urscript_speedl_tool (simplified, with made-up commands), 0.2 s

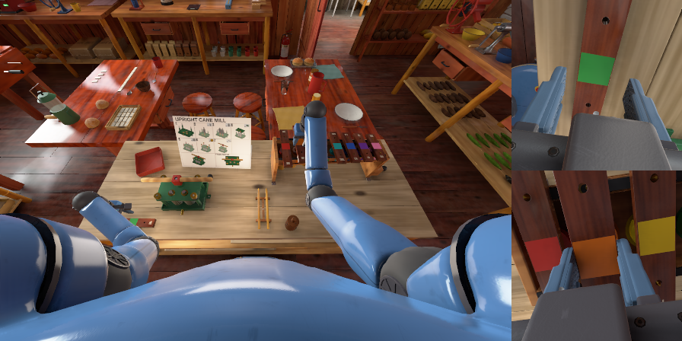R 216 627 566, 0 98 21, 100 0 1, 42. L -617 811 242, 1 100 0, 2 0 100, 61. Base. Head 0 57. Camera 1674, 0 84 54, 100 0 0

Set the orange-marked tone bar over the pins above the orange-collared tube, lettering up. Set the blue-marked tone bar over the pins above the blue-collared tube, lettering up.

right: speedl(in_tool([0.000, 0.000, 0.000, 0.00, 0.00, 0.00]), a=5)
right: rq_move(169)
left: speedl(in_tool([0.000, -0.004, 0.004, 0.00, 0.00, 0.00]), a=5)
left: rq_move(88)
set_base([0.000, 0.000, 0.00])
set_head([0.00, 0.00])
